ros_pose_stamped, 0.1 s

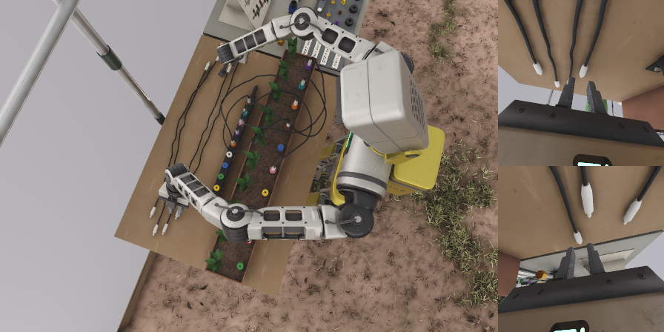R 568 -335 44, 0 -57 -82, 100 -1 0, 24. L 573 365 45, 1 57 -82, -100 1 0, 24. Base. Camera 297 321 1135, 7 -19 -98, -94 -33 0
right_pose: {position: {x: 0.5680, y: -0.3345, z: 0.0442}, orientation: {x: 0.677, y: 0.672, z: -0.213, w: 0.212}}
right_gripper: {position: 0.0237}
left_pose: {position: {x: 0.5728, y: 0.3652, z: 0.0446}, orientation: {x: -0.671, y: 0.678, z: 0.211, w: 0.213}}
left_gripper: {position: 0.0236}
base: {forward: 0.0000, left: 0.0000, turn_left: 0.000}

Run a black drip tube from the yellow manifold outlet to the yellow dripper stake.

right_pose: {position: {x: 0.5675, y: -0.3347, z: 0.0336}, orientation: {x: 0.677, y: 0.672, z: -0.213, w: 0.211}}
left_pose: {position: {x: 0.5720, y: 0.3650, z: 0.0345}, orientation: {x: -0.671, y: 0.678, z: 0.211, w: 0.214}}
